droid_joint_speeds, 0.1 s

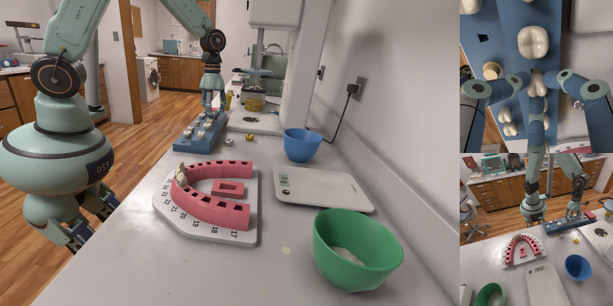R joints -26 16 107 -12 49 69, 405 181 80, 4 -7 -100, 82 -57 7, 17, tips 0 -16 147, 14 8 146, -14 9 146. Torso joints 244. Base. Camera 557 -659 326, -8 90 -43, 99 12 7

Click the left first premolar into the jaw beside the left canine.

[0.02, -0.21, -0.10, 0.05, 0.30, -0.10, 0.98, 0.000, 0.000, 0.000, 0.000, 0.000, 0.000, 0.000, 0.000, 0.000, 0.000, 0.000, 0.000, 0.00]
